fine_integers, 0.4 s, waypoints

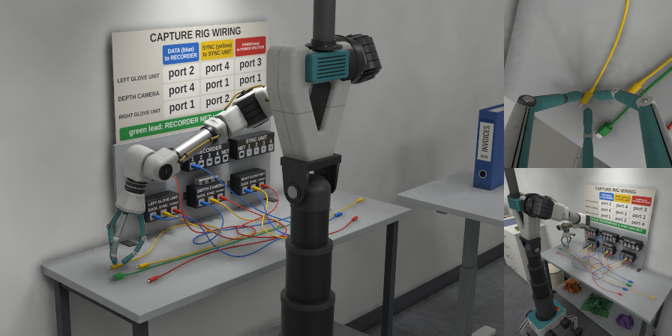R 502 238 29, 12 24 -96, -99 -4 -13, 24, tips 0 -19 200, 16 9 199, -16 9 199. Base. Camera -1193 1428 843, 68 -69 -26, -71 -70 1
50216,23796,2864,-20947,19771,1097,2431,0,-1866,19963,1617,906,19926,-1609,905,19909,0,0,0

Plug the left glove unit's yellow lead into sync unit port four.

50182,23554,344,-20934,19780,1225,2486,0,-1797,19961,1663,893,19925,-1638,916,19918,3,5,0
